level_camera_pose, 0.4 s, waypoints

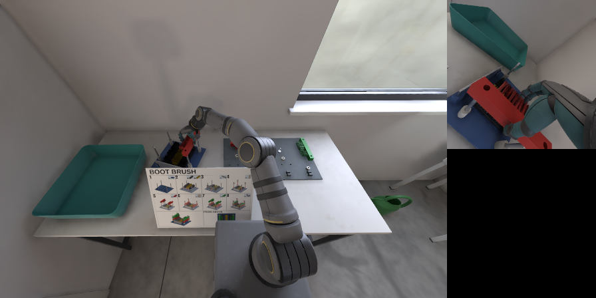R -185 581 543, 0 100 0, -95 0 30, 53, tips 13 7 105, 20 72 106, 5 72 105. Base. Head 0 50. Camera 749, 0 77 64, 100 0 0
R454645386500600500405500530053t500500500i500500500m500500500 B500500500 E500500

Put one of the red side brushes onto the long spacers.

R453647386499600499405499530038t500510499i500495500m500494499
